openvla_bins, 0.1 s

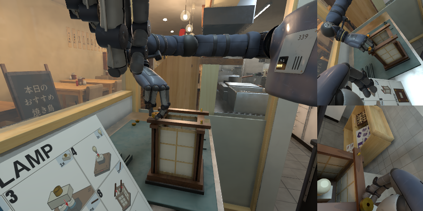R -8 23 483, -3 97 24, 70 19 -69, 17, tips 15 29 124, 24 62 125, 7 61 125, -10 43 56, -22 41 51. L -31 -41 146, -2 97 25, -5 24 -97, 20, tips 15 -29 124, 24 -65 125, 6 -64 125, -10 -40 66, -21 -39 60. Base. Camera 380, 2 -97 -24

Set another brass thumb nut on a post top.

128 128 128 128 148 133 5 128 126 128 128 128 128 128 128 128 128 128 128 128 128 128 128 128 128 128 128 128 54 128 128 128 128 128 128 128 128 128 128 128 128 128 128 128 128 128 128
